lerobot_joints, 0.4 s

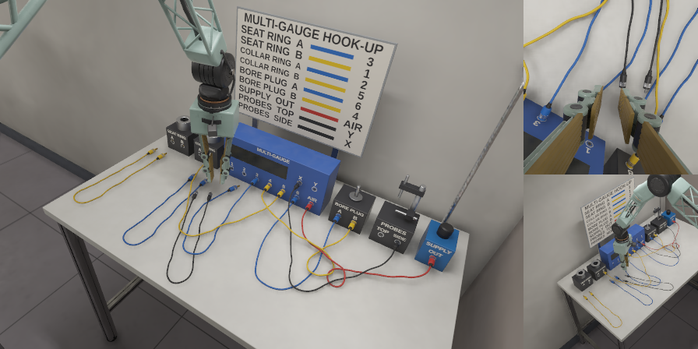R joints -9 53 94 -2 32 -13, 863 125 88, 1 -1 -100, -40 92 -2, 26. Torso joints 239. Base. Camera 193 -384 754, 70 37 -62, 52 -85 8
{"j1.pos": -8.8, "j2.pos": 53.4, "j3.pos": 94.1, "j4.pos": -1.6, "j5.pos": 32.0, "j6.pos": -13.4, "grip.pos": 15, "t1.pos": 239.1, "forward.pos": 0.0, "left.pos": 0.0, "turn_left.pos": 0.0}

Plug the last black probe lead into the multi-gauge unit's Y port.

{"j1.pos": -9.7, "j2.pos": 53.1, "j3.pos": 95.0, "j4.pos": 0.0, "j5.pos": 31.9, "j6.pos": -16.3, "grip.pos": 15, "t1.pos": 239.2, "forward.pos": 0.0, "left.pos": 0.1, "turn_left.pos": 0.0}
